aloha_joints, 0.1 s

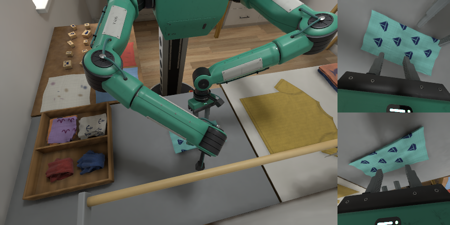R joints 85 21 -104 71 -67 84 -117, 608 -86 96, -40 11 -91, -28 -96 1, 53. L joints 92 8 -115 105 -116 74 -62, 520 -32 85, 35 7 -93, 21 -98 1, 45. Torso joints 652. Base. Camera 826 -283 719, -50 15 -85, 24 97 3
[1.603, 0.144, -2.011, 1.838, -2.022, 1.283, -1.088, 0.41, 1.483, 0.361, -1.816, 1.247, -1.171, 1.466, -2.035, 0.48, 0.652, 0.000, 0.000, 0.000]

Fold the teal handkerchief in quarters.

[1.599, 0.166, -1.987, 1.805, -1.954, 1.298, -1.075, 0.41, 1.481, 0.402, -1.809, 1.269, -1.161, 1.433, -1.949, 0.48, 0.652, 0.000, 0.000, 0.000]
